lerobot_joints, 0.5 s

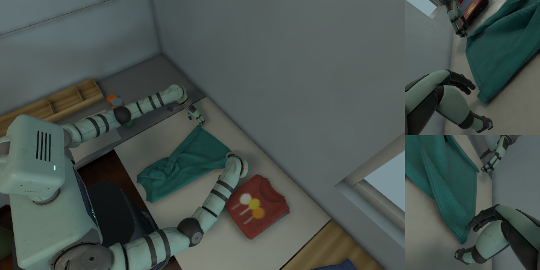R joints 69 20 -24 51 80 -76 -36, 697 -86 42, 26 -8 -96, 30 95 0, 46, tips 13 10 104, 18 68 105, 4 69 105. L joints 65 34 -20 50 96 -86 -36, 681 229 44, 11 5 -99, -41 91 0, 58, tips 13 -4 105, 18 -75 105, 3 -75 105. Torso joints 183. Base. Camera 347 -417 980, 28 49 -83, 84 -54 -3
{"right_j1.pos": 69.2, "right_j2.pos": 20.5, "right_j3.pos": -23.8, "right_j4.pos": 51.1, "right_j5.pos": 79.9, "right_j6.pos": -75.5, "right_j7.pos": -36.0, "right_grip.pos": 56, "right_thumb_x.pos": 12.6, "right_thumb_y.pos": 10.5, "right_thumb_z.pos": 104.4, "right_index_x.pos": 17.9, "right_index_y.pos": 68.4, "right_index_z.pos": 105.2, "right_middle_x.pos": 3.7, "right_middle_y.pos": 68.7, "right_middle_z.pos": 105.2, "left_j1.pos": 65.0, "left_j2.pos": 34.4, "left_j3.pos": -20.0, "left_j4.pos": 50.5, "left_j5.pos": 96.4, "left_j6.pos": -86.2, "left_j7.pos": -35.9, "left_grip.pos": 73, "left_thumb_x.pos": 12.7, "left_thumb_y.pos": -4.0, "left_thumb_z.pos": 104.8, "left_index_x.pos": 18.2, "left_index_y.pos": -75.2, "left_index_z.pos": 105.3, "left_middle_x.pos": 3.3, "left_middle_y.pos": -75.1, "left_middle_z.pos": 105.5, "t1.pos": 182.8, "forward.pos": 0.0, "left.pos": 0.0, "turn_left.pos": 0.0}

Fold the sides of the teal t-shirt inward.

{"right_j1.pos": 68.8, "right_j2.pos": 19.8, "right_j3.pos": -24.0, "right_j4.pos": 49.9, "right_j5.pos": 79.7, "right_j6.pos": -74.6, "right_j7.pos": -37.0, "right_grip.pos": 57, "right_thumb_x.pos": 12.7, "right_thumb_y.pos": 10.5, "right_thumb_z.pos": 104.6, "right_index_x.pos": 17.9, "right_index_y.pos": 68.6, "right_index_z.pos": 105.2, "right_middle_x.pos": 3.7, "right_middle_y.pos": 68.9, "right_middle_z.pos": 105.2, "left_j1.pos": 65.6, "left_j2.pos": 32.8, "left_j3.pos": -20.3, "left_j4.pos": 48.7, "left_j5.pos": 97.3, "left_j6.pos": -86.8, "left_j7.pos": -34.8, "left_grip.pos": 73, "left_thumb_x.pos": 12.7, "left_thumb_y.pos": -3.7, "left_thumb_z.pos": 104.8, "left_index_x.pos": 18.1, "left_index_y.pos": -75.4, "left_index_z.pos": 105.3, "left_middle_x.pos": 3.3, "left_middle_y.pos": -74.7, "left_middle_z.pos": 105.4, "t1.pos": 182.7, "forward.pos": 0.0, "left.pos": 0.0, "turn_left.pos": 0.0}
